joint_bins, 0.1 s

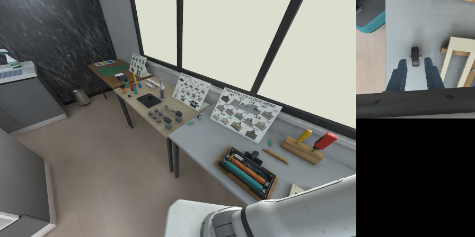R joints 75 23 135 0 22 -138, 153 -350 69, 0 0 -100, 89 -46 0, 28. Torso joints 496. Base. Camera 7 160 735, 74 9 -66, 12 -99 0

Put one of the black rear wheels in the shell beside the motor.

128 128 128 128 128 128 64 128 128 128 128
